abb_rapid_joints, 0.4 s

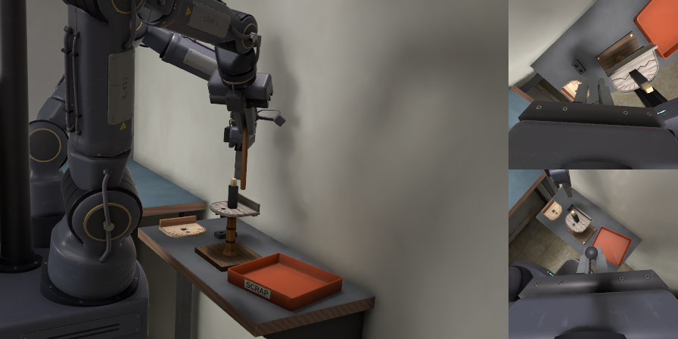R joints 7 -6 33 114 -4 47 -20, 391 -77 350, 42 39 -82, 69 -73 0, 8. L joints -7 37 2 80 -23 69 -22, 534 179 187, -2 2 -100, -65 -76 0, 18. Torso joints 536. Base. Camera -221 -1086 531, 52 83 -22, 85 -52 6
T_ROB_R: MoveAbsJ [7.5,-6.0,32.7,113.5,-3.5,46.9,-20.4], vmax, fine, tool0;
T_ROB_R: g_MoveTo 8.3;
T_ROB_L: MoveAbsJ [-7.4,37.5,2.2,79.8,-23.4,69.4,-21.5], vmax, fine, tool0;
T_ROB_L: g_MoveTo 17.8;
Set_torso [536.2];
Set_base [0.0,0.0,0.0];

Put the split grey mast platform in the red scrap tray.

T_ROB_R: g_MoveTo 5.6;
T_ROB_L: MoveAbsJ [-8.5,38.1,10.4,83.2,-28.0,68.3,-46.6], vmax, fine, tool0;
Set_base [-0.2,0.0,0.0];
